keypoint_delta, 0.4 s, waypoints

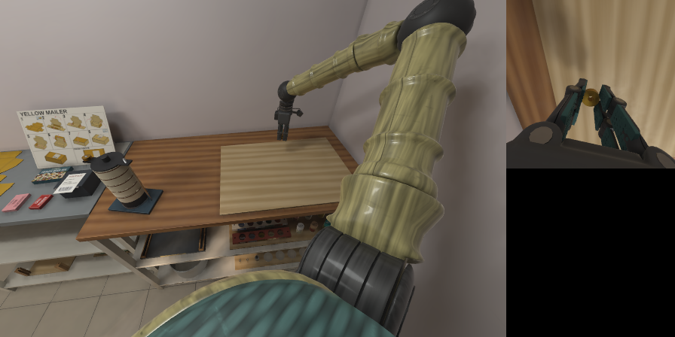R 146 549 817, 0 100 1, -25 1 -97, 24. Base. Head -44 43. Camera 678, -1 69 72, 100 2 0

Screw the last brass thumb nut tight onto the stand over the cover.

R390463450486500477516500523 B500500500
